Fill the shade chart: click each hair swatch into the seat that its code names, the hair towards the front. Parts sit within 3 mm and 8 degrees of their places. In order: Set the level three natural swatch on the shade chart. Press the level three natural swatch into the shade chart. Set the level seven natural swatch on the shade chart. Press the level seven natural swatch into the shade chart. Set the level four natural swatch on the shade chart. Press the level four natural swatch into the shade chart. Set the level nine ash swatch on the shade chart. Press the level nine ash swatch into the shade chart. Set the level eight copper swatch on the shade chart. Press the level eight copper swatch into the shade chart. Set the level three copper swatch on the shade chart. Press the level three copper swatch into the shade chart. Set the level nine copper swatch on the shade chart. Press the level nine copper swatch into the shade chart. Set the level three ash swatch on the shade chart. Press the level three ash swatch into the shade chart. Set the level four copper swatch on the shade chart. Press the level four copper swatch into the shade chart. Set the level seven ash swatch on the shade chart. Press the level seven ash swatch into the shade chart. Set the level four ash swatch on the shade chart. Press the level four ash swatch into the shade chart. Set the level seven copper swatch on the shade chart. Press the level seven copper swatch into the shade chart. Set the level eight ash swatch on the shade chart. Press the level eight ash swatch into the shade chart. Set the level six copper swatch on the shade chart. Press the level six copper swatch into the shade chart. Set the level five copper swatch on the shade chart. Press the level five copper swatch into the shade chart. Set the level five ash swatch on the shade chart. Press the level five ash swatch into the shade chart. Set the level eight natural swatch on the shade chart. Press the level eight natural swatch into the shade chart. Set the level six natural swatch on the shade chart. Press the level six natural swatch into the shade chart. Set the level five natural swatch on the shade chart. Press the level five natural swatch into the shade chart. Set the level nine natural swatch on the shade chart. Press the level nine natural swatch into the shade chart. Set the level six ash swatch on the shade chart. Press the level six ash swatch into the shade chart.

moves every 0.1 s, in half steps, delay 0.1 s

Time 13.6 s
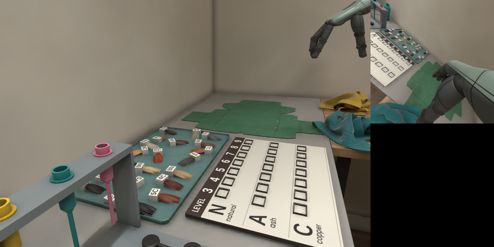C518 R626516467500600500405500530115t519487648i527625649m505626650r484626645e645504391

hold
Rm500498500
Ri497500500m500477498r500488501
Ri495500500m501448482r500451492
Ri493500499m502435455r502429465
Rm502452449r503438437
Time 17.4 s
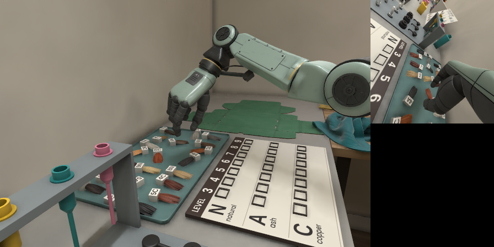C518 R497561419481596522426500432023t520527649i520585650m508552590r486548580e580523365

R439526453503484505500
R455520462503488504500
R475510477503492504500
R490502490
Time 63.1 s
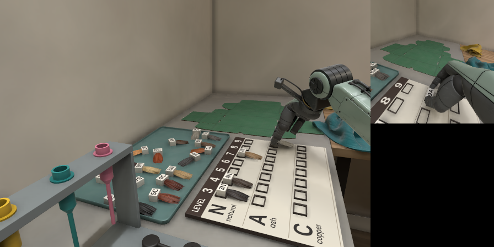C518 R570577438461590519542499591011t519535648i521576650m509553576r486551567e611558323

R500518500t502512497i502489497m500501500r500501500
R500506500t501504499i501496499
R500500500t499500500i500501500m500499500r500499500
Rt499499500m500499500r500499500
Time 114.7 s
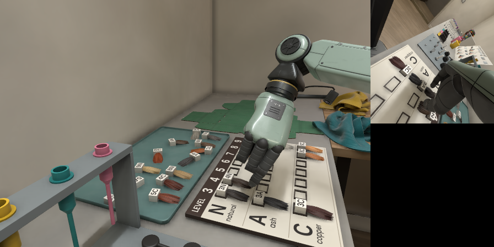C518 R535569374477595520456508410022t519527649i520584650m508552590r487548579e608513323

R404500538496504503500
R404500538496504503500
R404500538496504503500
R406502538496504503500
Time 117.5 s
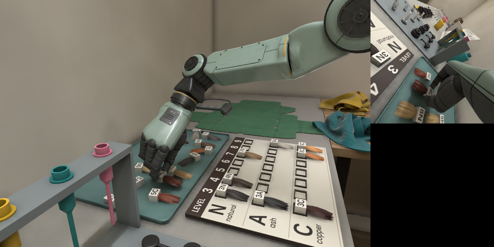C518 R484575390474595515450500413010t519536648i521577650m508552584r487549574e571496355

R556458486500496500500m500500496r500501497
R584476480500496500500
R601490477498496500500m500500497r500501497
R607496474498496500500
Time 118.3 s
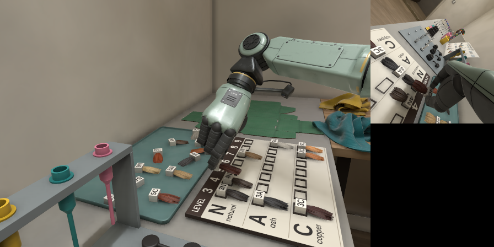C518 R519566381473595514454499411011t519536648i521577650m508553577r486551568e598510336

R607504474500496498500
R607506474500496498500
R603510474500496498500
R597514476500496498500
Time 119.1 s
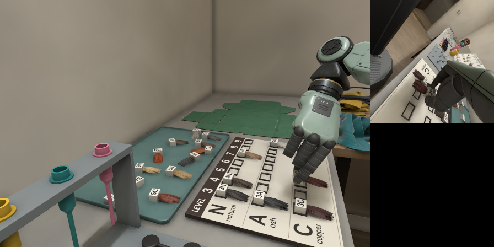C518 R560570371471595512459499409011t519536648i521577650m508553576r486551567e615513314

hold
hold
hold
R498516500500508500500
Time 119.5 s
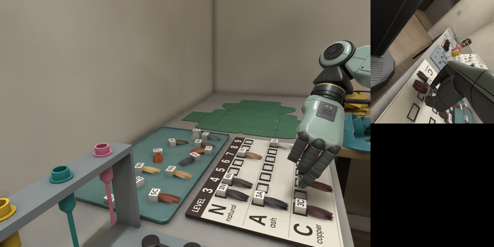C518 R562572371473595512459500409011t519536648i521577650m508553576r486551567e615513313

R498530500500516500500
R500528498500512500500
R500518498
R500518500
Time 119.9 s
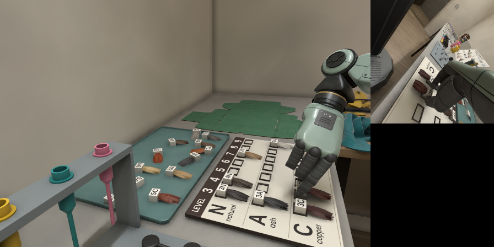C518 R561576371474596514453500412011t519536648i521577650m508553576r486551567e615513312

R500516502t501512497i502487497
R500506500t501504499i501496499
R500500500t501499500i500501500
hold
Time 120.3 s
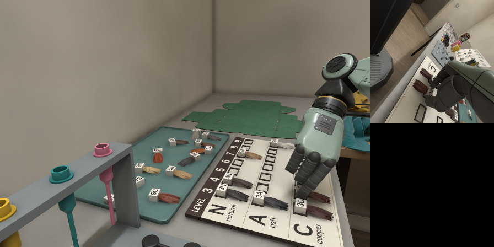C518 R561578371473595514452500412011t519536648i521578650m508553576r486551567e615513312

Rt501499500i500501500
R500500500t500499500
Rt500497500i499502500
Rt500497500i499502500
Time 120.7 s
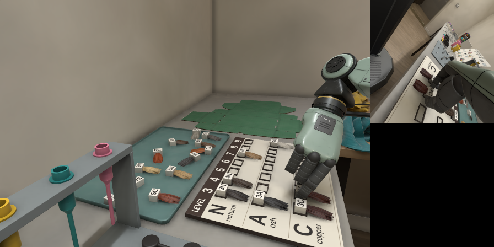C518 R561578371474595514452500412014t519534648i520580650m508553576r486551567e615513312

hold
Rt500498500i500501500m500499506r500498505
R500496500m500500507r500497508
R500480500i500501500m500500507r500497508
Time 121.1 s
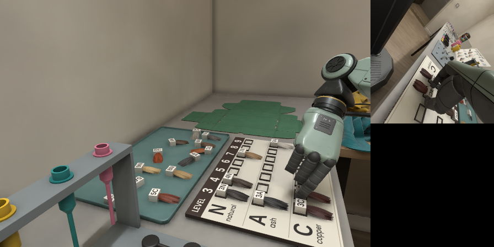C518 R561578371474595514452500412018t519531648i520582650m508553577r486551568e615513312

R502468502502502500500m500500503r500499507
R515474515509502496500m500500503r500500505
R526492527515500493500i500499500m500500503
R519510523511500496500t500500501
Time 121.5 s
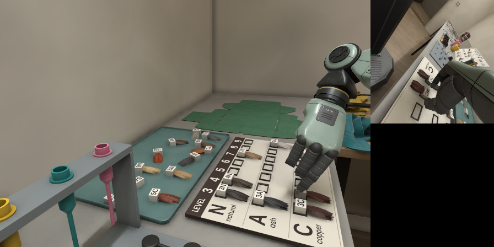C518 R563573372475595517452503413019t519530648i520583650m508552584r487548578e616513311

R508524511m500500503r500500501
R505532505m500500503
R506544507502500498500
R506544507
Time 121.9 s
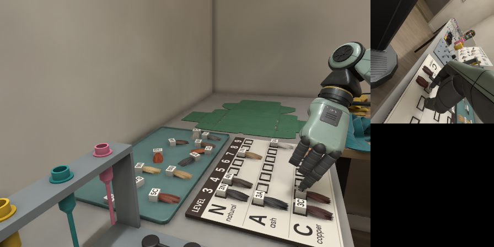C518 R566574375475595521452507413019t519530649i520583650m508552588r487548579e615513311

hold
R503544505
Ri500497501
R502538502i500496502
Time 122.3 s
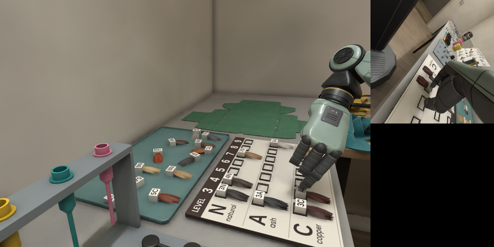C518 R566575376473594519452504412019t519530649i520585649m508553589r487548580e615513312

R500516498
R495494495506502489500t500497499i500499501
R480480494504510489500t500497500
R467468497500518490500i500502499
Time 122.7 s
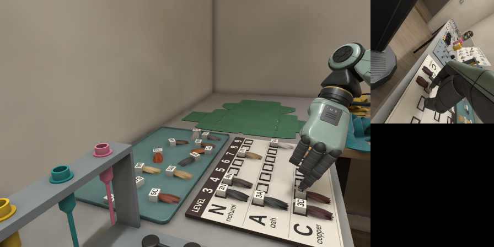C518 R566574375476595520451506413019t519530649i520582651m508553589r487548580e615514311

R448474497496524489500
R433488500492530489500
R425496501490532490500i500502500
R423498502488532492500i500501500
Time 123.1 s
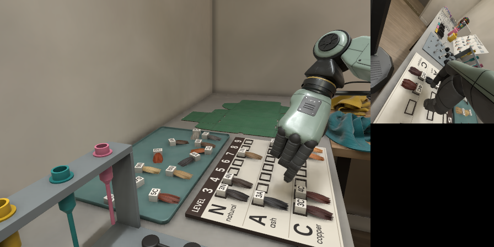C518 R555569375488597520437508423022t519527649i520584650m508553589r487548580e615514314

R423498502488532492500
R425498501487532495500
R425498501487532495500
R425500503487532495500
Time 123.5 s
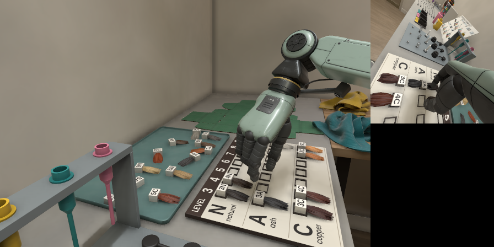C518 R539569375499599512421507439023t519527649i520585650m508553589r487548580e610513321

R425500503487532497500
R427500501485532499500
R427500501485532499500
R427500503485532499500
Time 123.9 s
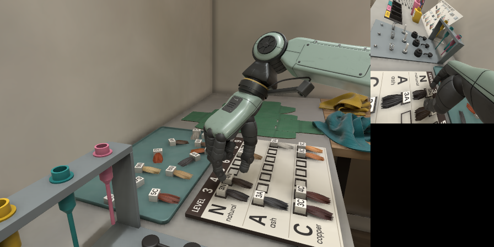C518 R523569375506600501409506460023t519527649i520585650m508553589r487548580e603512328

R427502503485532499500
R427502505486534501500
R427502505486534501500
R429502503484532503500
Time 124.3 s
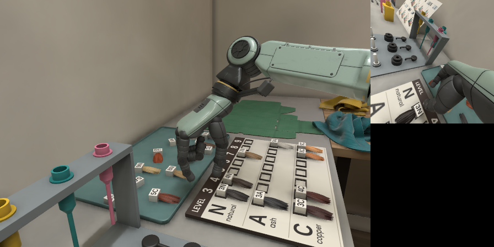C518 R506569375506599489402504483023t519527649i520585650m508553589r487548580e595510333

R429502503484532503500
R429502503486534503500
R429504505487534505500
R429504503487534507500
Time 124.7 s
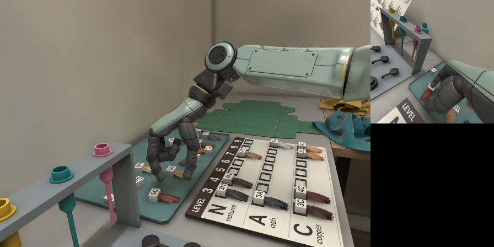C518 R490569375501597477400503507023t519527649i520585650m508553589r487548580e587508337

R431504502485534507500
R431506502485534507500
R431510502487532507500
R433514502489532508500
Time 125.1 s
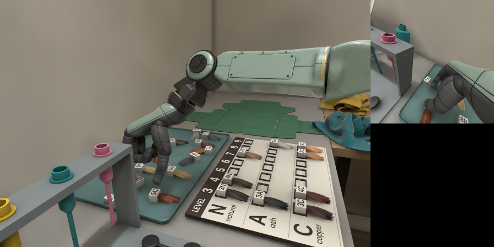C518 R474570374490594467405502532023t519527649i520585650m508553589r486548580e580505340

R447518503491528508500
R466522503493522506500
R482516502
R494506501500504502500
